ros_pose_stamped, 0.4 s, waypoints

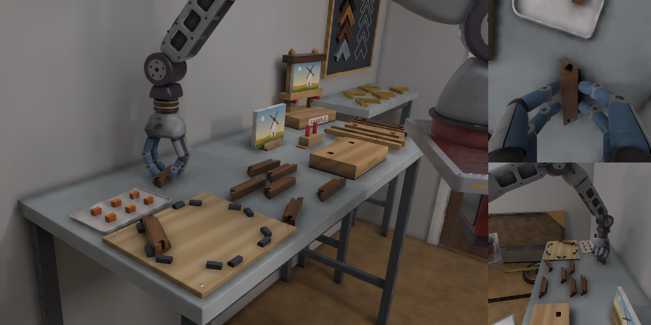R 832 -151 848, 0 0 -100, 99 -15 0, 27, tips 18 -21 146, 18 22 147, -18 21 147, -18 -22 146. Base. Camera 527 835 1252, 11 -93 -35, -99 -13 5
pose: {position: {x: 0.8317, y: -0.1513, z: 0.8476}, orientation: {x: -0.759, y: -0.651, z: -0.001, w: 0.000}}
gripper: {position: 0.0271}
thumb: {thumb_x: 0.0184, thumb_y: -0.0215, thumb_z: 0.1465}
index: {index_x: 0.0184, index_y: 0.0216, index_z: 0.1466}
middle: {middle_x: -0.0184, middle_y: 0.0214, middle_z: 0.1466}
ring: {ring_x: -0.0184, ring_y: -0.0217, ring_z: 0.1464}
base: {forward: 0.0000, left: 0.0000, turn_left: 0.000}

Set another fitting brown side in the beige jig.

pose: {position: {x: 0.8316, y: -0.1508, z: 0.8465}, orientation: {x: -0.759, y: -0.651, z: -0.001, w: 0.000}}
gripper: {position: 0.0068}
thumb: {thumb_x: 0.0184, thumb_y: -0.0110, thumb_z: 0.1440}
index: {index_x: 0.0184, index_y: 0.0069, index_z: 0.1422}
middle: {middle_x: -0.0184, middle_y: 0.0067, middle_z: 0.1422}
ring: {ring_x: -0.0184, ring_y: -0.0075, ring_z: 0.1429}
